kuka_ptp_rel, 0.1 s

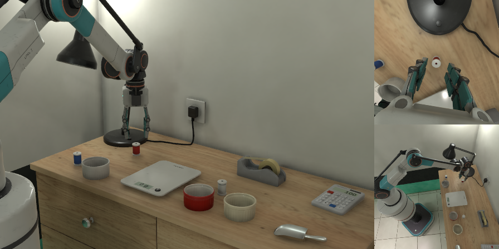R joints 31 62 127 0 90 -31, 697 -401 91, 0 0 -100, 0 -100 0, 54. Torso joints 173. Camera -1051 -314 707, 94 -14 -32, -15 -99 1

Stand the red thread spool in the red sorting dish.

PTP_REL {A1 0.00, A2 0.48, A3 0.31, A4 0.00, A5 0.01, A6 0.00}
